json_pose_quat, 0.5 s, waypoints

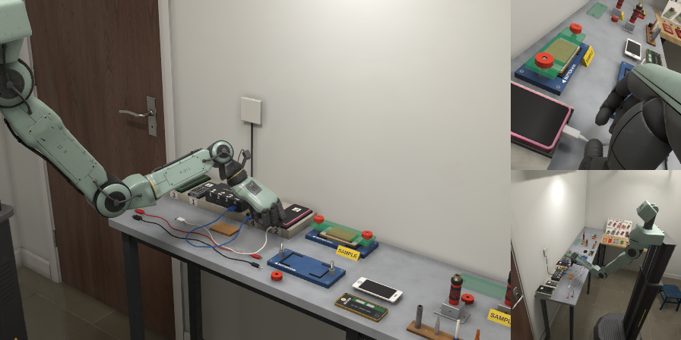R 588 -447 854, 24 -8 -97, -29 -96 1, 11, tips 22 35 129, 23 78 130, 8 52 90, -13 48 79. Base. Camera -976 -1083 1728, 85 37 -38, 40 -92 0
{"arm": {"position": [0.588, -0.447, 0.854], "rotation": [0.024, 0.981, -0.144, 0.127], "gripper": 0.011, "thumb": [0.022, 0.035, 0.129], "index": [0.023, 0.078, 0.130], "middle": [0.008, 0.052, 0.090], "ring": [-0.013, 0.048, 0.079]}, "base": [0.000, 0.000, 0.000]}

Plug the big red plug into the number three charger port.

{"arm": {"position": [0.587, -0.313, 0.879], "rotation": [0.181, 0.932, 0.017, 0.315], "gripper": 0.015, "thumb": [0.022, 0.033, 0.129], "index": [0.023, 0.081, 0.130], "middle": [0.008, 0.053, 0.089]}}
